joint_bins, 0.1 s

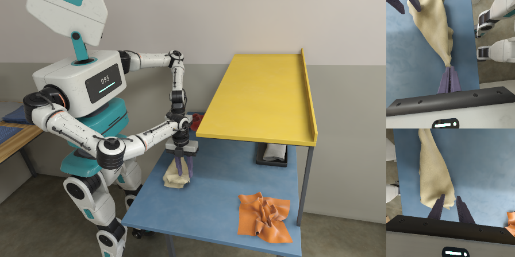R joints 68 9 -88 81 69 -85 -22, 447 9 48, 0 0 -100, 100 7 0, 37. L joints 69 60 -99 124 68 -65 -16, 337 195 44, 2 -17 -98, -99 -11 0, 2. Torso joints 409. Base. Camera 887 -815 841, -36 77 -52, 92 37 -9

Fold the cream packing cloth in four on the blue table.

127 127 127 126 127 130 127 73 128 128 128 128 128 128 128 9 128 128 128 128
